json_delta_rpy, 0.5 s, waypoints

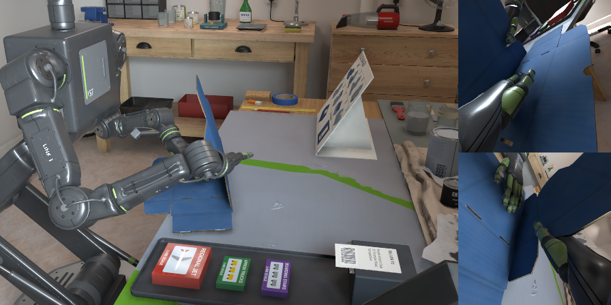R 503 -128 773, 40 30 -87, -13 95 27, 30, tips 56 103 75, 26 146 90, 4 150 106, -17 142 101, -40 121 88. L 321 53 687, 21 -19 -96, -71 65 -28, 29, tips 55 -104 74, 27 -144 97, 5 -151 105, -15 -142 101, -40 -122 85. Base. Camera 674 -1202 1324, -16 91 -38, 98 17 0

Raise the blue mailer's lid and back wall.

{"right": {"position": {"x": -34.3, "y": -5.8, "z": -35.8}, "rotation": {"roll": -7.5, "pitch": -0.4, "yaw": -3.3}, "grip": 0.29, "thumb": {"thumb_x": -4.9, "thumb_y": 2.2, "thumb_z": -0.3}, "index": {"index_x": 3.0, "index_y": 0.1, "index_z": 2.3}, "middle": {"middle_x": 0.0, "middle_y": 3.0, "middle_z": -4.0}, "ring": {"ring_x": 0.0, "ring_y": 3.0, "ring_z": -4.0}, "little": {"little_x": 0.1, "little_y": 1.5, "little_z": -2.2}}, "left": {"position": {"x": -1.3, "y": -0.1, "z": -4.6}, "rotation": {"roll": 1.3, "pitch": 1.7, "yaw": -0.8}, "grip": 0.27, "thumb": {"thumb_x": -0.6, "thumb_y": -0.3, "thumb_z": 0.1}, "index": {"index_x": 0.7, "index_y": 0.2, "index_z": -0.3}, "middle": {"middle_x": 1.9, "middle_y": 4.4, "middle_z": 4.1}, "ring": {"ring_x": -2.2, "ring_y": -1.6, "ring_z": -1.8}, "little": {"little_x": -0.1, "little_y": 0.0, "little_z": 0.0}}, "base": {"forward": -0.1, "left": 0.0, "turn_left": 0.0}}
